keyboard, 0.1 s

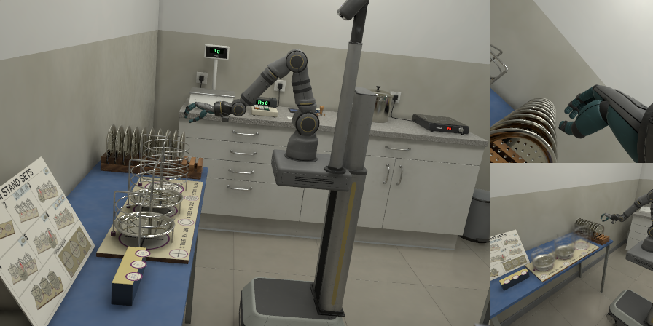R -195 440 2057, -69 73 -1, -73 -69 -2, 14, tips 13 26 104, 17 53 105, 4 53 105. Base. Camera 1511, 3 29 96, 99 -10 0

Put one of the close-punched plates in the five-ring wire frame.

> a3 f12
